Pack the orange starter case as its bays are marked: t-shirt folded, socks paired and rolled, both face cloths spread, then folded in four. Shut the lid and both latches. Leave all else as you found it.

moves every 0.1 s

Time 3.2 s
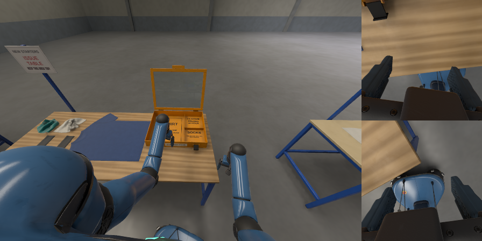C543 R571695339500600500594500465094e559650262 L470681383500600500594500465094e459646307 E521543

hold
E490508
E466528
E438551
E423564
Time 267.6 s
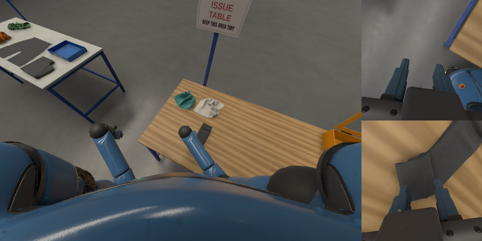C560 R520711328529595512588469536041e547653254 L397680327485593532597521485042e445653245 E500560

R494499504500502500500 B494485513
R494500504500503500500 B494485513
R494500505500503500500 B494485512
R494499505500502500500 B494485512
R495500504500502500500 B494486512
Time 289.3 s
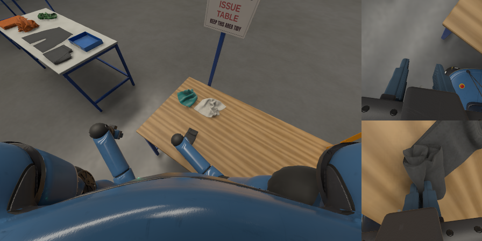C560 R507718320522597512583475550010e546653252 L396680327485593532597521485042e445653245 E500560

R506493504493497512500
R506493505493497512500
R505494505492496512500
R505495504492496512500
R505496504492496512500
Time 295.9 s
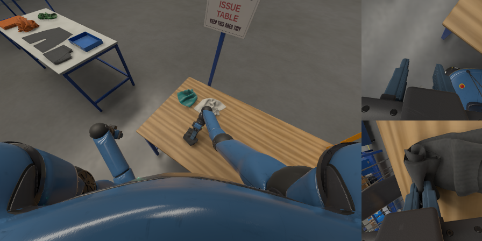C560 R519714334460569441539572557009e548637298 L396680327485593532597521485042e445653245 E500560

R498502506501498500500
R499501506501499500500
R499502504501499499500
R499503504501499499500
R499505504502499500500
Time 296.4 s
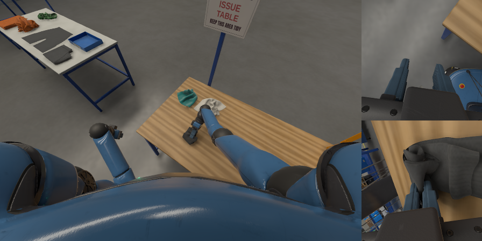C560 R518716337462571441539570559009e546633304 L396680327485593532597521485042e445653245 E500560

R499506504502499500500
R500505503501499499500
R500503502501499499510
R500501500501499499503
R500499499501500500517
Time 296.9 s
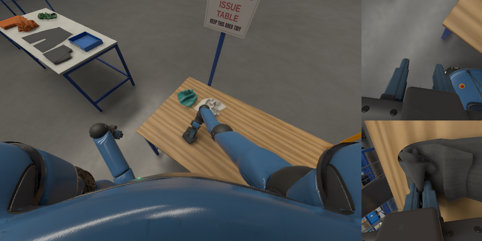C560 R518718339464573442539568562009e546630306 L396680327485593532597521485042e445653245 E500560

R499498499501500500500
R500498500501500499509
R501496501502500499500
R502494503503500499500
R504493505503500498500
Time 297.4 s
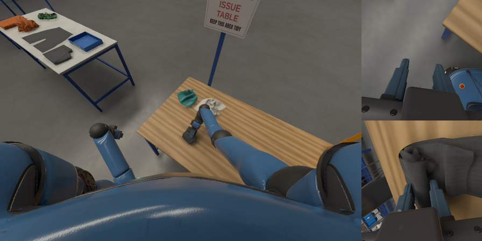C560 R518716339465575444540566564028e546635301 L396680327485593532597521485042e445653245 E500560

R505491507503500497500
R504491506504500497500
R503492504505500497504
R502492502506500496500
R500492500507500495503
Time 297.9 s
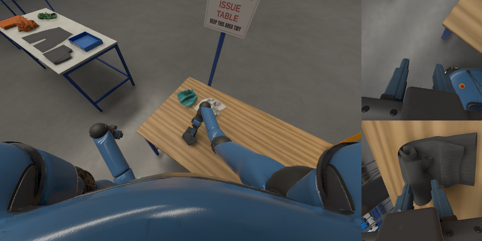C560 R520712342469581451543558569032e546639294 L396680327485593532597521485042e445653245 E500560

R499493498509501495500
R498493497511501494503
R498493497512501492500
R498494497512501492503
R498495496512502492500
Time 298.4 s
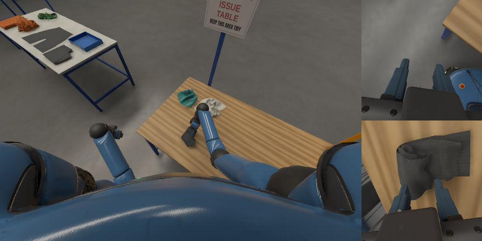C560 R519708341481594471551535578041e545647280 L396680328485593532597521485042e445653245 E500560

R498495496513502491503
R497496497513502491500
R497498496512502492500
R497499496511502492500
R497500495511502492503
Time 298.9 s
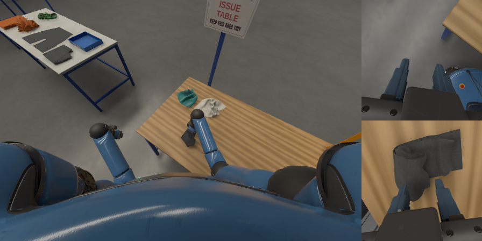C560 R518706339496600494558507581044e545651266 L396680328485593532597521485042e445653245 E500560

R496500495511503492500
R495500494511503492500
R494501493511503492500
R494502492511504492503
R494502492510504491500
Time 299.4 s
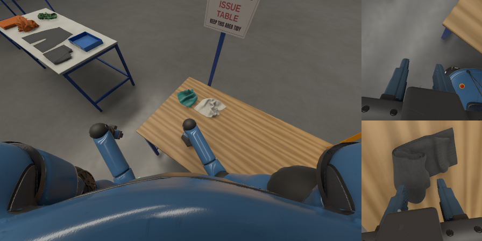C560 R515706336510599513562484577050e546653256 L396680327485593532597521485042e445653245 E500560

R494502493509504492500
R496501496506502495500
hold
hold
hold
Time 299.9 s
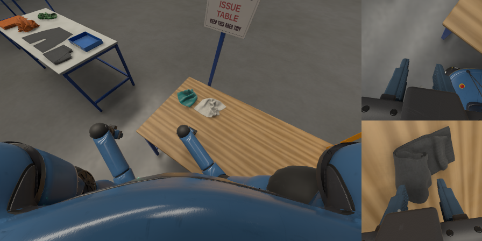C560 R513707333520595523563469571050e547653254 L396680327485593532597521485042e445653245 E500560

hold
R495506497501504499505
R491511495503508497510
R490513495504509496500
R492512496503508496512
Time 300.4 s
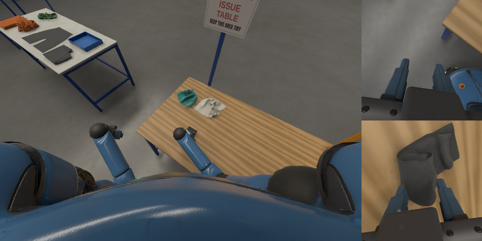C560 R510711332526593524568464564050e545653255 L396680327485593532597521485042e445653245 E500560

R494511497503506497500
R496510498503504498500
R499510499502502497500
R501510500502500497500
R501509501502500497500
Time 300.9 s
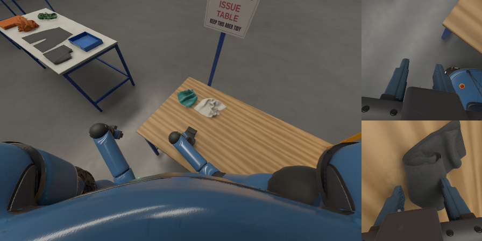C560 R509717331533591526570458558062e542652256 L396680327485593532597521485042e445653245 E500560

R502509501502500498500
R502507502502500498500
R502506501501500499497
R502504502
R502503501
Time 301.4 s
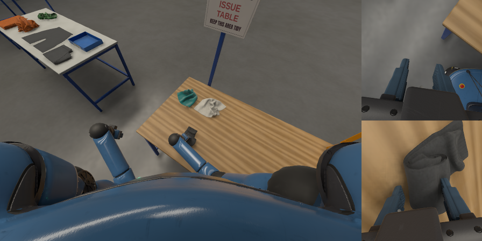C560 R510721332536589529568454556062e542652257 L396680327485593532597521485042e445653245 E500560

R503503502501500499500
R503504502501500499488
R504505503
R503503503500500500490
R503504503
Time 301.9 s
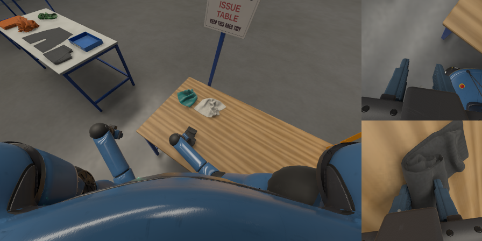C560 R511722333536589530568454557037e542652257 L397680328485593533597521485042e445653245 E500560

R502502502500500500490
R502502502
hold
R501500501
R501500500500500500490
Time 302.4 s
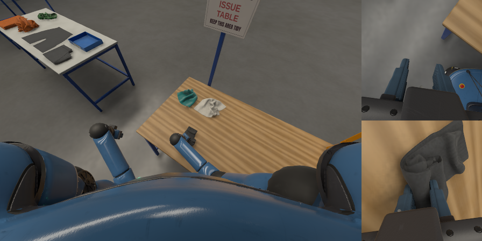C560 R512722333536589529568454557028e542652257 L396680328485593532597521485042e445653245 E500560

R501500500500500500490
R500501500500500500490
R500501500500500500490
R500502500500500500496
hold
R500501500500500500492
R500501500500500500492
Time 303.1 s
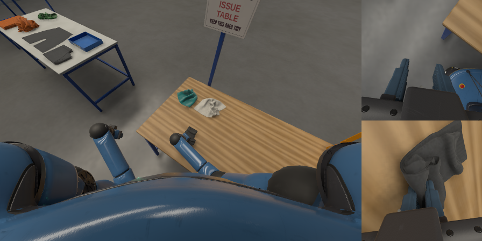C560 R512722333536588530568453556016e542652258 L396680328485593533597521485042e445653245 E500560

R500502500499500500492
hold
R500501500500500501493
R500501499500500501493
R500502499500500500493
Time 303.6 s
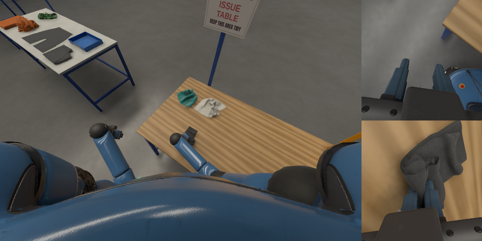C560 R512722333536588530568453556014e542652258 L396680328485593532597521485042e445653245 E500560

hold
hold
hold
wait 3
R496501494499500501500
R491500488498500502500
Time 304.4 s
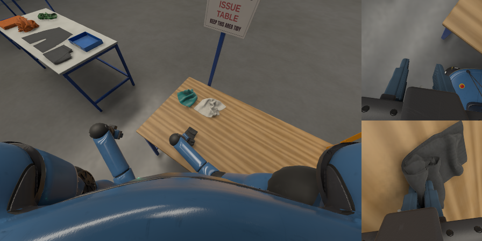C560 R511722333536588530568453556014e542652257 L396680328485593532597521485042e445653245 E500560

R490499485498500502500
R490499486497499503500
R492498489497499504500
R494498491496500505500
R495498494496500505500
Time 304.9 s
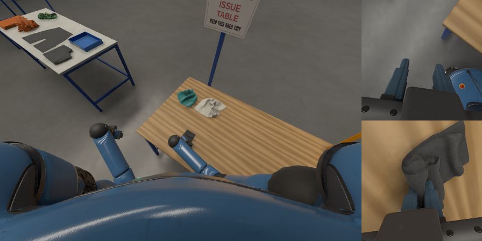C560 R506721326529592524571462559014e543653255 L396680328485593532597521485042e445653245 E500560

R497497497496500505500
R499496499495499506500
R501496500494499507500
R502495502493499508500
R503495503492498509500
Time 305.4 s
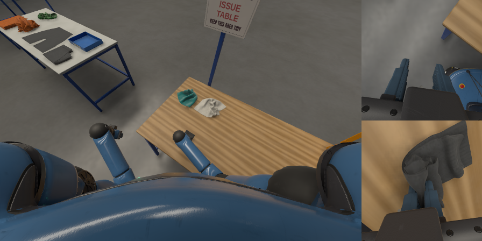C560 R506719326517598514574478564014e545653255 L396680328485593532597521485042e445653245 E500560

R503495504491497510500
R504495504491497511500
R504496505491497511500
R504496504490497510500
R504496504490497510500
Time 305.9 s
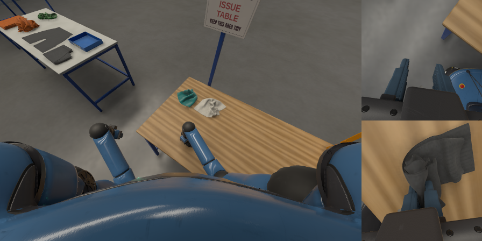C560 R508716328497600497572504569013e546653258 L396680327485593532597521485042e445653245 E500560

R504497505489496511500
R504497506488496511500
R504497505488495511500
R504498505488495511500
R504498506489495510500
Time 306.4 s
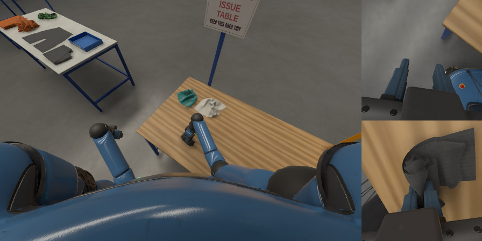C560 R510715331479595477563531571013e545650268 L396680327485593532597521485042e445653245 E500560

R504498506489495509500
R504498506489495508500
R504499506490495508500
R504499506492496507500
R504500505492496506500
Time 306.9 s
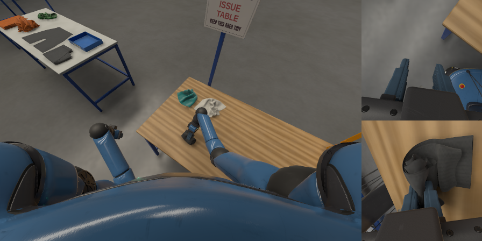C560 R513715334468585457551553568013e545645283 L396680327485593532597521485042e445653245 E500560

R504500505492496506500
R504501505492496506500
R503501506493496505500
R503502507493496504500
R503501505494496504500
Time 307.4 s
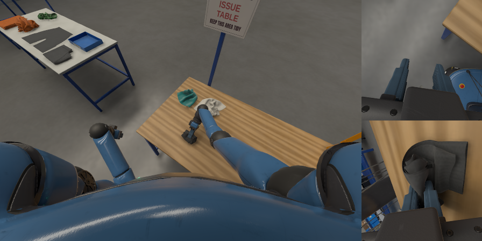C560 R514716337464574443540567562013e545635301 L396680328485593532597521485042e445653245 E500560

R502500502
hold
hold
hold
hold
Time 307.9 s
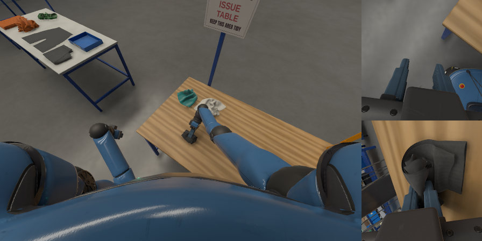C560 R515716338464572441537569562013e544631306 L396680328485593532597521485042e445653245 E500560

hold
hold
hold
hold
hold
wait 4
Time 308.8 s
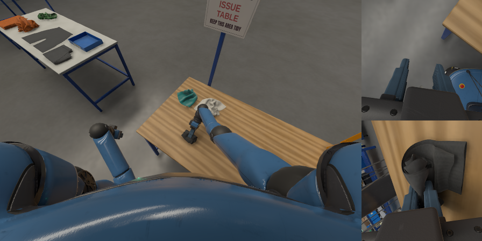C560 R515716338464572441537569562013e544631305 L396680327485593532597521485042e445653245 E500560

hold
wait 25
R500495500503501498500
R500490498506502496500
R500488495507502495500
R499485496508504495500
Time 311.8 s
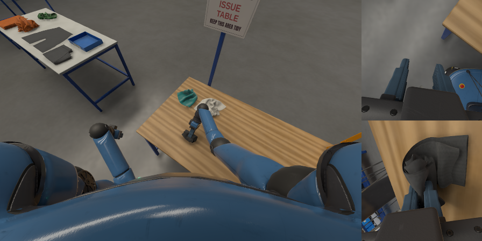C560 R515712337467580449544561567013e545640294 L396680327485593532597521485042e445653245 E500560

R499483496509505494500
R500483497508506494500
R501483497507507494500
R501484498506508495500
R501485498505509496500
